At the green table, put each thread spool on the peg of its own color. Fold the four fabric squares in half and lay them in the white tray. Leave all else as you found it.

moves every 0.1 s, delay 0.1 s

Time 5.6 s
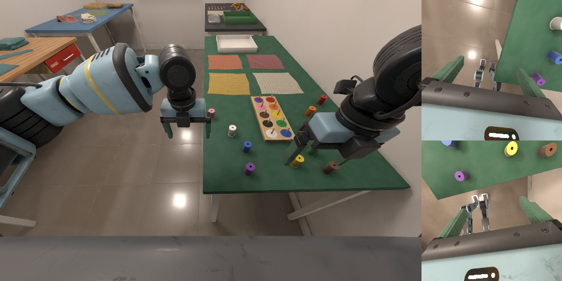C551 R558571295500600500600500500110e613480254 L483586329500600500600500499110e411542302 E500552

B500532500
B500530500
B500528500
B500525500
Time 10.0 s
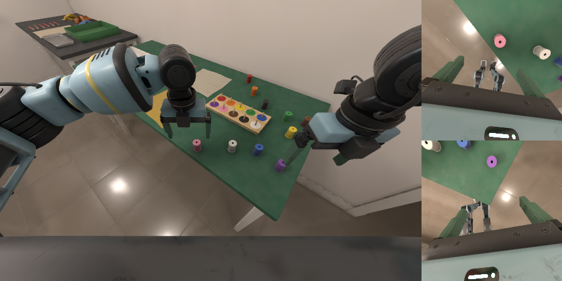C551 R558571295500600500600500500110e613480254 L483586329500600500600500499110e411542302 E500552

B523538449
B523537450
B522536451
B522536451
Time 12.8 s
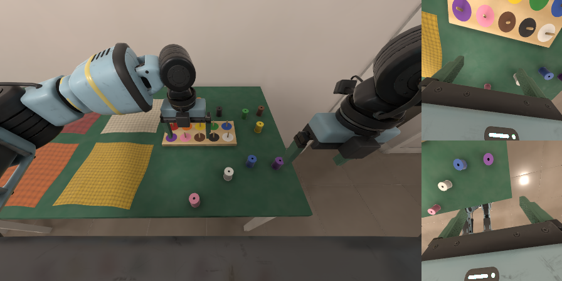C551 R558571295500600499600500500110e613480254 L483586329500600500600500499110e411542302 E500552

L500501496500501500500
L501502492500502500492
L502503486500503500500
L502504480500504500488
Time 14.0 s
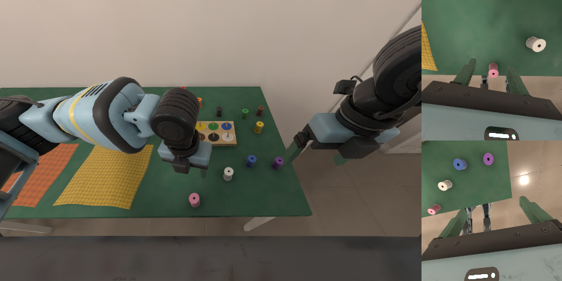C551 R558571296500600500600500500110e613480254 L486593297500600500597500477060e409547301 E500552

L502521480
L501525487499501500500
L501527494
L500527498
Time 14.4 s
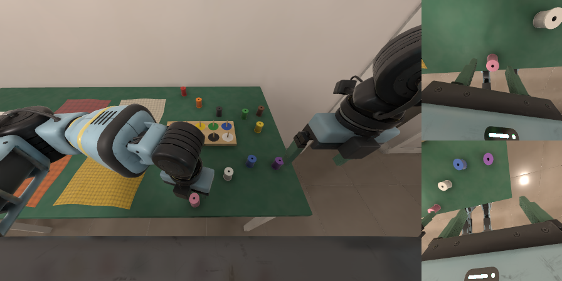C551 R558571296500600500600500500110e613480254 L487602288500600500596500471061e411553301 E500552

L500525499e499511497
L500521500
L500516500
L500511500
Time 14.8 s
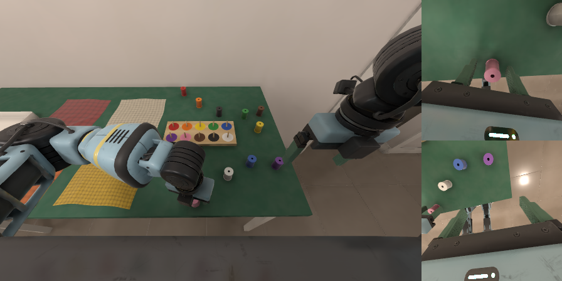C551 R558571296500600500600500500110e613480254 L487613287500600500596500471061e411559299 E500552

L500505500
hold
hold
L500500500500500500497
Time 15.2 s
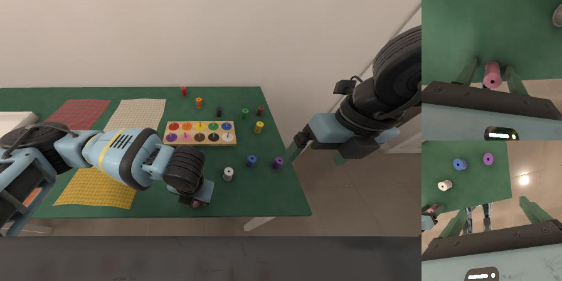C551 R558571296500600500600500500110e613480254 L487616287500600500596500471061e411561299 E500552

hold
L500500500500500500497
hold
L500500500500500500497
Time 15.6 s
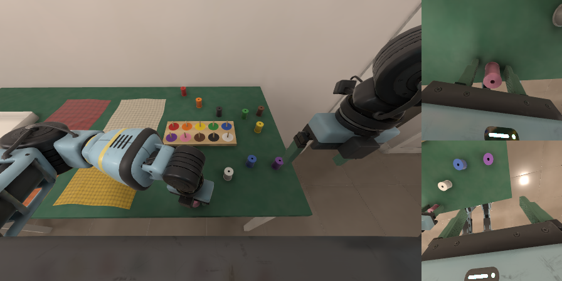C551 R558571296500600500600500500110e613480254 L487616287500600500596500471054e411561299 E500552

hold
L500500500500500500497
hold
L500500500500500500497
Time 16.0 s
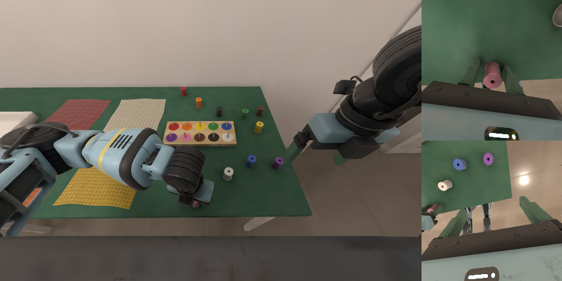C551 R558571296500600500600500500110e613480254 L487616287500600500596500471048e411561299 E500552

hold
L500500500500500500497
hold
L500500500500500500497
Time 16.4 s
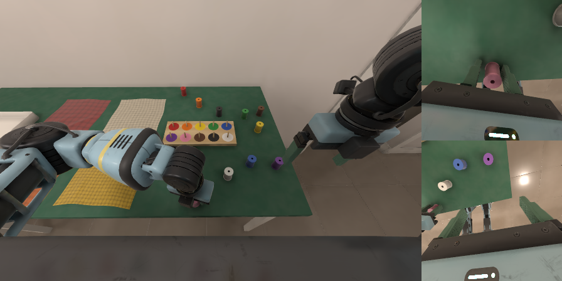C551 R558571296500600500600500500110e613480254 L487616287500600500596500471042e411561299 E500552

hold
L500500500500500500497
hold
L500500500500500500497
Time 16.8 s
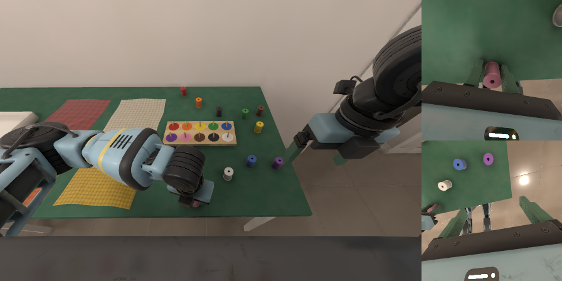C551 R558571296500600500600500500110e613480254 L487616287500600500596500471036e411561299 E500552

hold
L500500500500500500497
hold
L500500500500500500497
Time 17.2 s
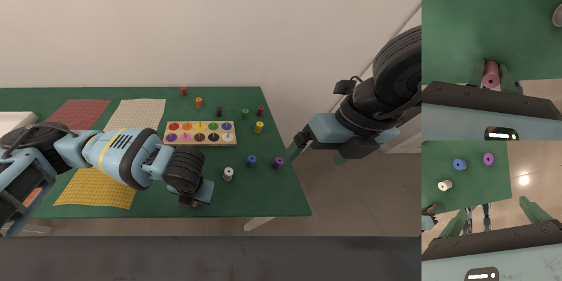C551 R558571296500600500600500500110e613480254 L487616287500600500596500471031e411561299 E500552

hold
L500499500
L500496500
L500492500
L500487500
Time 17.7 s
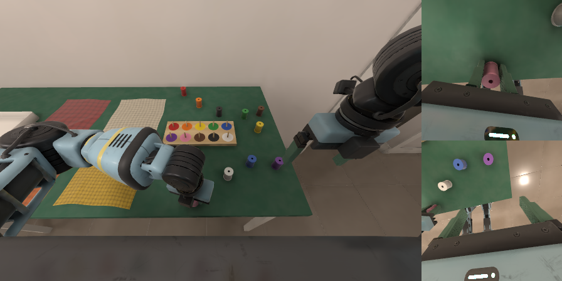C551 R558571296500600500600500500110e613480254 L487615287500600500596500471031e411560299 E500552

L500481500
L500475501
L500471503
L498470510
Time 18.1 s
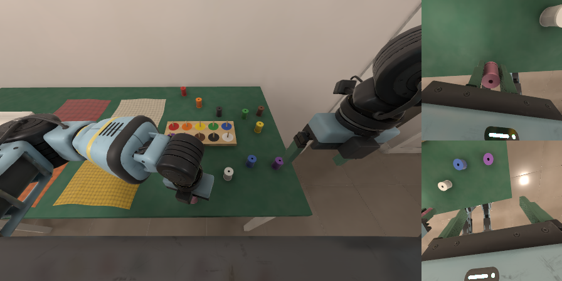C551 R558571296500600500600500500110e613480254 L487606288500600500596500471031e411556300 E500552

L495473520
L493483530500499500500
L491493538500498500500e491489498
L491499542500498500500
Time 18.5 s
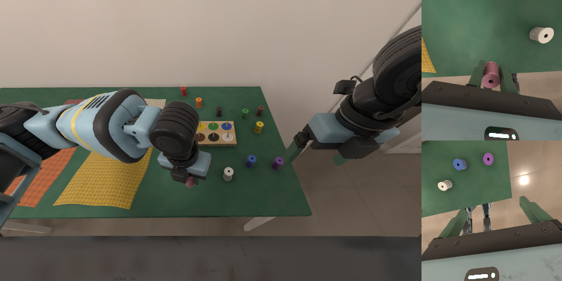C551 R558571296500600500600500500110e613480254 L485596298500600500596500472031e408550300 E500552

L491501542500498500500
L490501542
L491501541500498500500
L491501541
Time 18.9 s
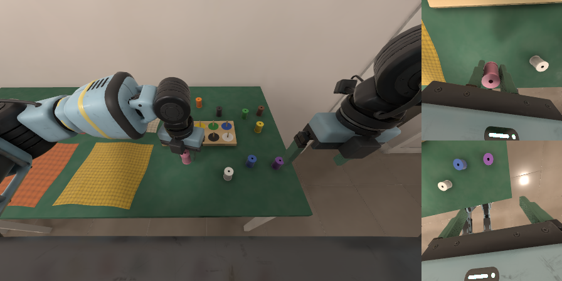C551 R558571295500600500600500500110e613479254 L481596317500600499597499475031e405548300 E500552

L491501541501499501500
L491501541501498501500
L491501540e507494503
L492501537500499500500
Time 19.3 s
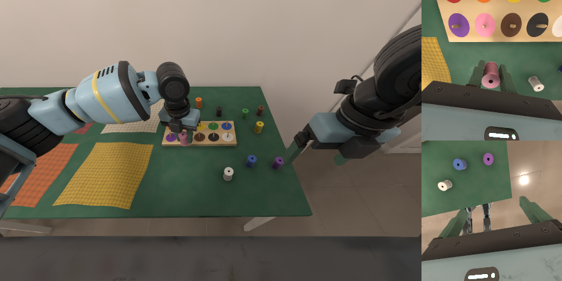C551 R558571295500600500600500500110e613479254 L477596335500600499597500477031e407547300 E500552

L493500532500499500500
L495500526501499500500
L496500520501499500500
L497500514
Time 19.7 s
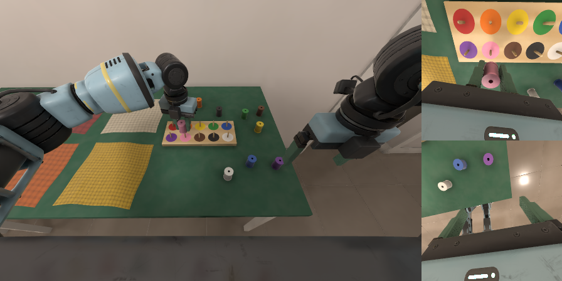C551 R558571295500600500600500500110e613479254 L474596347500600499598500478031e412546302 E500552

L498500509
L499500505
hold
hold
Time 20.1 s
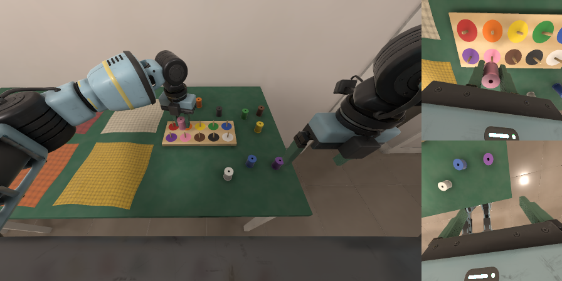C551 R558571295500600500600500500110e613479254 L473596352500600500598500479031e414546303 E500552

hold
L500503500
L500505500
L501508499
L501509499
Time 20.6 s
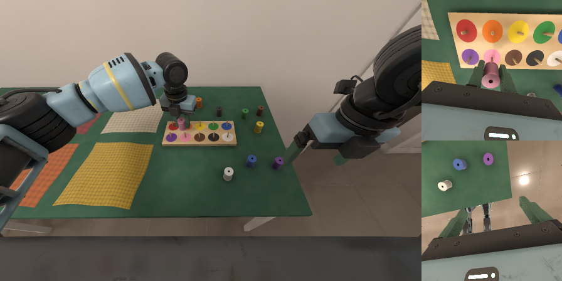C551 R558571295500600500600500500110e613480254 L473598352500600500598500479031e414546303 E500552

L501509499
L501507500
L500507500
L500506500
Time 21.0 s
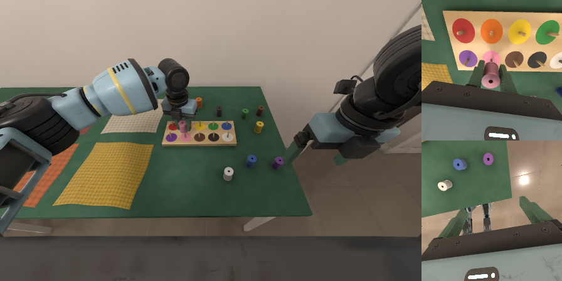C551 R558571295500600500600500500110e613480254 L474602352500600500598500479031e414548302 E500552

L500506500
L500506500
L500507500
L500507500
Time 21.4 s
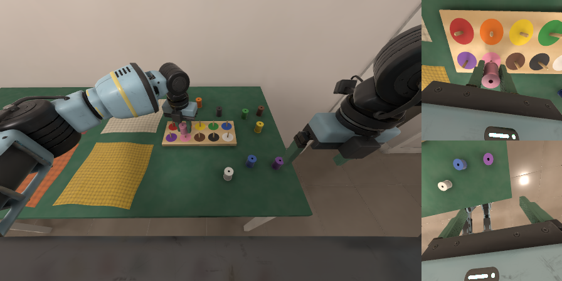C551 R558571295500600500600500500110e613480254 L474604352500600500598500479031e414550302 E500552

L500508500
L500509500
L500510500
L500510500
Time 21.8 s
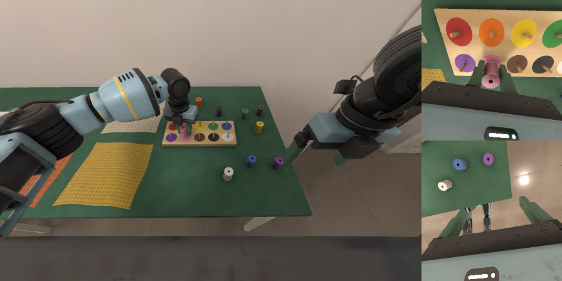C551 R558571295500600500600500500110e613480254 L474608352500600500598500479031e414552302 E500552

L500509500
L500506500e500499500
hold
L500500500
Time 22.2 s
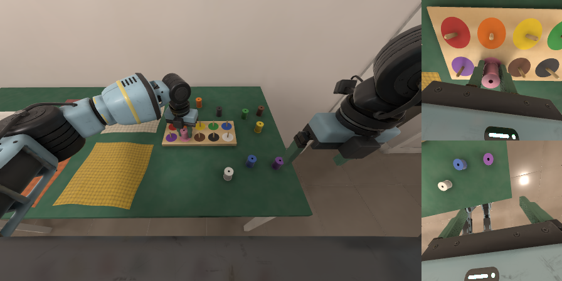C551 R558571295500600500600500500110e613480254 L474612352500600500598500479031e415553302 E500552

hold
hold
L500500500500500500514
hold
hold
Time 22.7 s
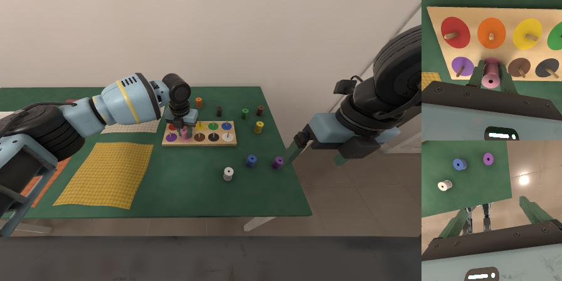C551 R558571295500600500600500500110e613480254 L474612352500600500598500479033e415553302 E500552

hold
L500499500
L500496500
L500492500
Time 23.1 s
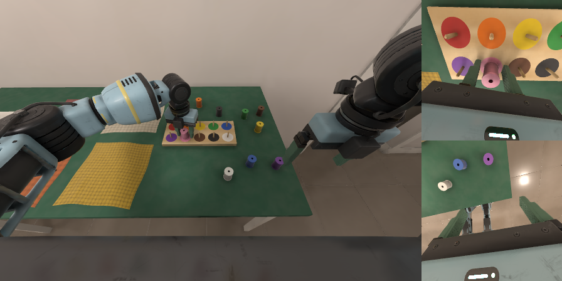C551 R558571295500600500600500500110e613480254 L474611352500600500598500479045e415553302 E500552

L500487500
L500481500
L501475500
L502472498500500500503
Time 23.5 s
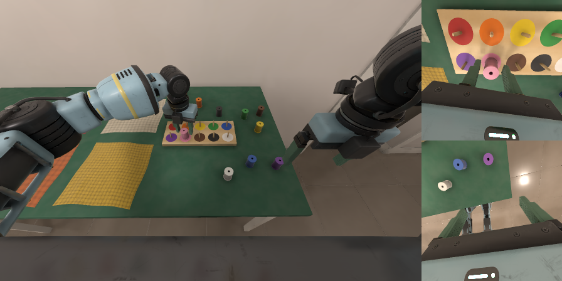C551 R558571295500600500600500500110e613480254 L474604352500600500598500479045e414550302 E500552

L508475491500501500500
L516480484500503500500
L523489477500506500500
L527496473500507500504e507496502
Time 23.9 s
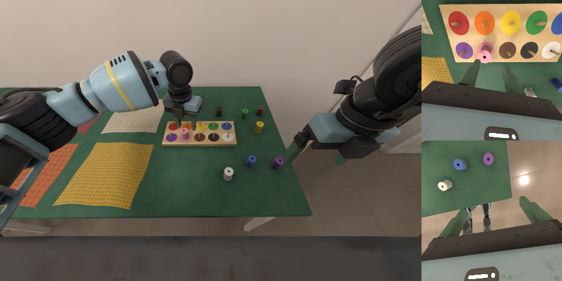C551 R558571295500600500600500500110e613480254 L479594346500600500597500476048e415546303 E500552

L530500471500507500500
L530501470500507500500
L530501470499507500500
L530501469499507500505
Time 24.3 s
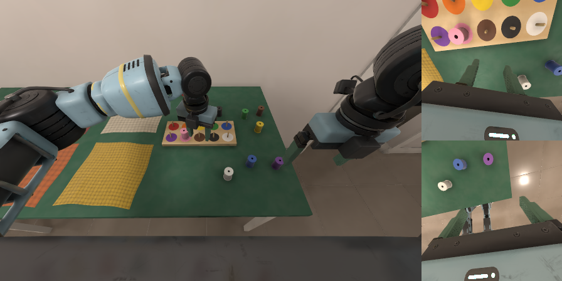C551 R558571295500600499600500500110e613480254 L490594335500600501594500466052e419545304 E500552

L530500470500507500500
L530500470500507499500
L529501470500507499500
L528502472500507500504e523499502
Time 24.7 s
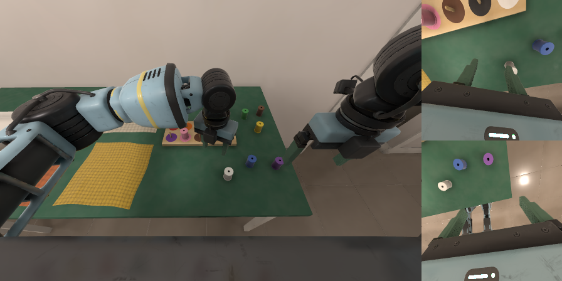C551 R558571295500600500600500500110e613480254 L505595320500600500589500455057e428547305 E500552

L524507476499506500500
L519513481499505500500
L512519487500503500500
L507524493
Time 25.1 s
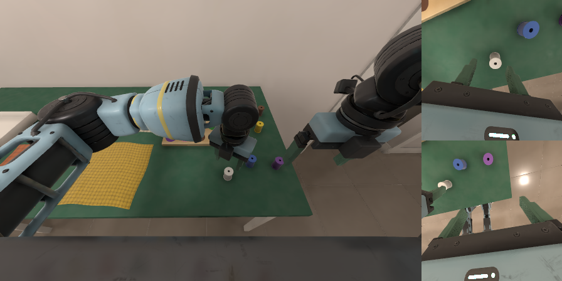C551 R558571295500600500600500500110e613479254 L515599310500600500585500448061e437548306 E500552

L503526497
L501526499
L500524500
L500520500
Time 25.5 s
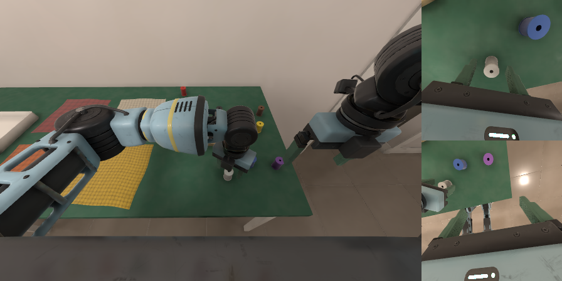C551 R558571295500600500600500500110e613479254 L516610308500600500585500447061e439554305 E500552

L500515500
L500510500
L500504500
hold
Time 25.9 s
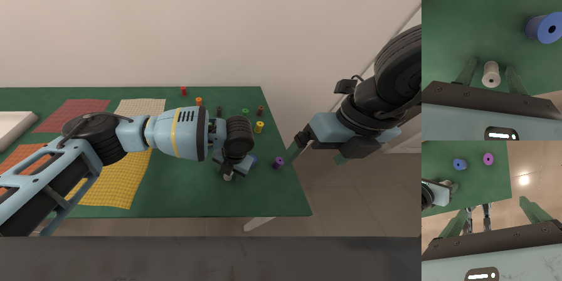C551 R558571295500600500600500500110e613479254 L516616308500600500585500447061e439558304 E500552

hold
L500500500500500500497
hold
L500500500500500500497
hold
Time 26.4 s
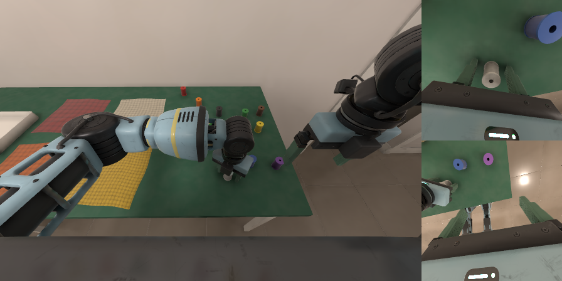C551 R558571295500600500600500500110e613479254 L516616308500600500585500447058e439558304 E500552

L500500500500500500497
hold
L500500500500500500497
hold
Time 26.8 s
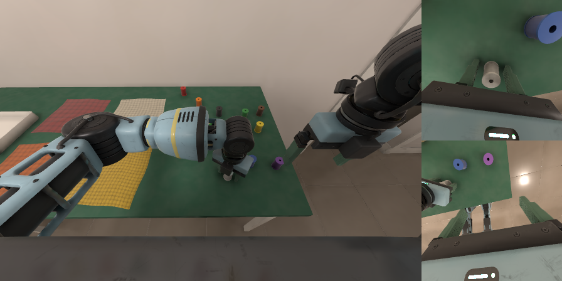C551 R558571295500600500600500500110e613479254 L516616308500600500585500447052e439558304 E500552

L500500500500500500497
hold
L500500500500500500497
hold
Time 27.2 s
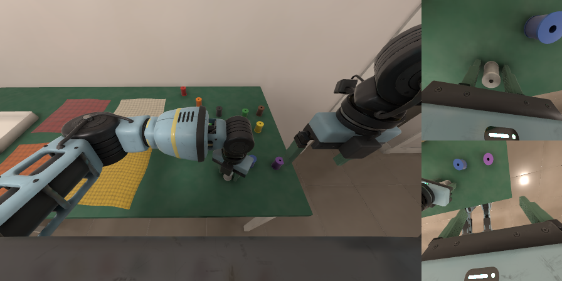C551 R558571295500600500600500500110e613479254 L516616308500600500585500447046e439558304 E500552

L500500500500500500497
hold
L500500500500500500497
hold
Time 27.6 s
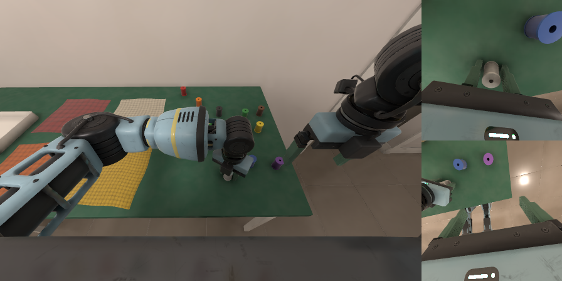C551 R558571295500600500600500500110e613479254 L516616308500600500585500447040e439558304 E500552

L500500500500500500497
hold
L500500500500500500497
hold
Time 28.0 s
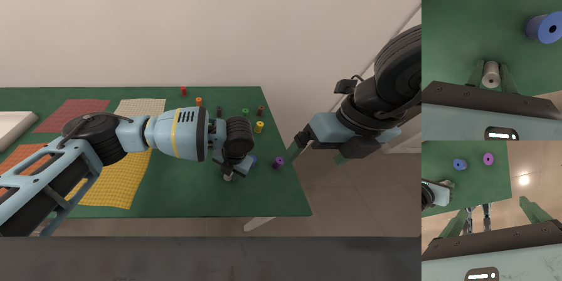C551 R558571295500600500600500500110e613479254 L516616308500600500585500447034e439558304 E500552

L500500500500500500497
hold
hold
hold
L500498500
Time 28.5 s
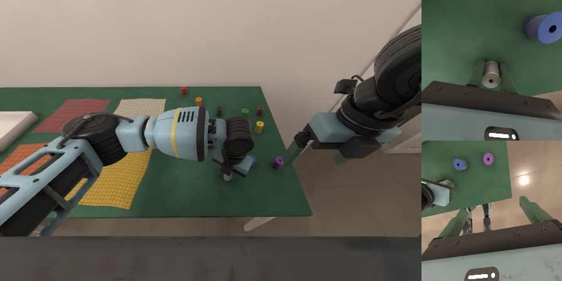C551 R558571295500600500600500500110e613479254 L516616308500600500585500447030e439558304 E500552

L500495500
L500491500e500491502
L500485500
L500479500
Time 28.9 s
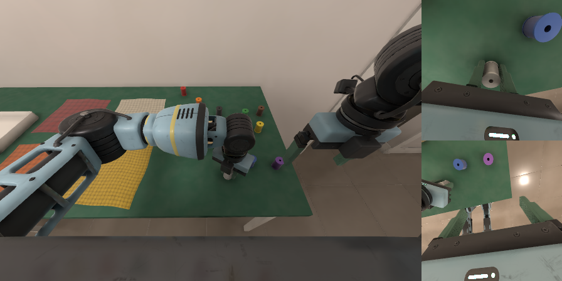C551 R558571295500600500600500500110e613479254 L516613308500600500585500447030e439556304 E500552

L500474501
L500472505
L501470512
L502476521500499500500
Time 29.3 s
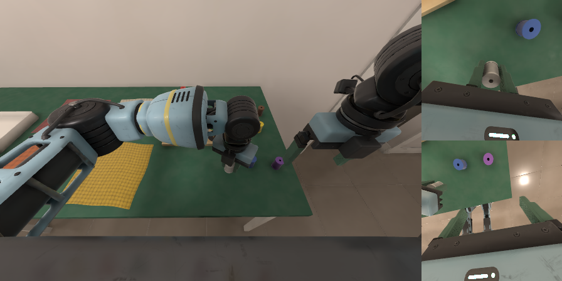C551 R558571295500600500600500500110e613480254 L516601310500600500585500447030e438551305 E500552

L502487531500498500500
L502495538500498500500
L503500540500498500500
L503501540500497500500e515494499
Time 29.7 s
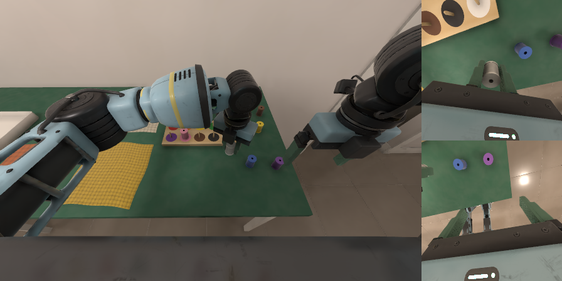C551 R558571295500600500600500500110e613479254 L517596322500600500586500449030e441547306 E500552

L503501540500497500500e516493498
L503501537501498500500
L502502533501498500500
L502501528
